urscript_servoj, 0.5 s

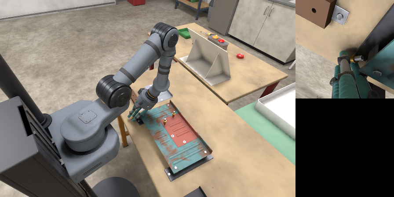R joints -12 8 56 133 43 30 -111, 343 142 24, -43 32 -85, 69 -49 -53, 24. Torso joints 879. Base. Camera 29 -405 802, 44 55 -71, 78 -62 -1
servoj([-0.2088, 0.1478, 0.9717, 2.3213, 0.7590, 0.5258, -1.9453])
rq_move(207)
set_torso([0.879])
set_base([0.000, 0.000, 0.0000])

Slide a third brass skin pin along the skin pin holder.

servoj([-0.2100, 0.1471, 0.9863, 2.3101, 0.7580, 0.5224, -1.9484])
rq_move(255)
